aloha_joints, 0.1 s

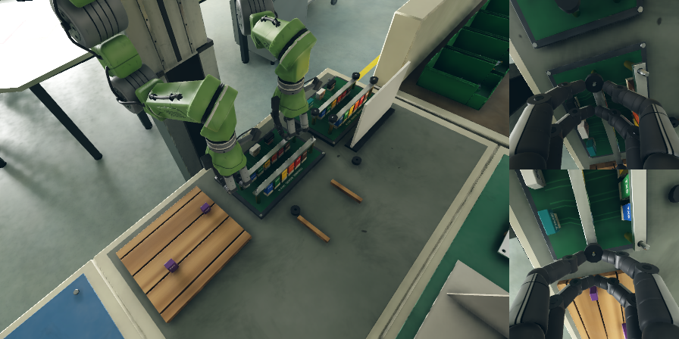R joints -4 -19 18 117 113 156 128, 348 -186 930, 0 -1 -100, 98 -20 0, 16, tips 18 -16 146, 18 16 146, -18 5 142, -18 -5 142. L joints -31 -26 44 92 56 -143 -111, 348 31 933, 0 0 -100, 95 -31 0, 20, tips 18 18 146, 18 -18 147, -18 -6 142, -18 8 143. Torso joints 824. Base. Camera 661 -378 1492, -43 37 -82, 73 68 -7
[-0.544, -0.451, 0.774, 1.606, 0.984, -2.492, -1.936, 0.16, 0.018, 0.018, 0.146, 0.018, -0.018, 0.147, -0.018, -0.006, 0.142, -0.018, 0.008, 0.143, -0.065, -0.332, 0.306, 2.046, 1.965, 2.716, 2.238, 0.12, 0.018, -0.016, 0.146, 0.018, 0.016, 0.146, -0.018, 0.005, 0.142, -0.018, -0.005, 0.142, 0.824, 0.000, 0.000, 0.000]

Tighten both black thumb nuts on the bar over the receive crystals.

[-0.538, -0.461, 0.816, 1.565, 0.969, -2.479, -1.758, 0.17, 0.018, 0.019, 0.145, 0.018, -0.019, 0.146, -0.018, -0.007, 0.141, -0.018, 0.010, 0.142, -0.072, -0.331, 0.309, 2.044, 1.967, 2.723, 2.235, 0.00, 0.018, 0.009, 0.133, 0.014, -0.021, 0.124, -0.018, -0.019, 0.127, -0.018, 0.019, 0.127, 0.824, 0.000, 0.000, 0.000]
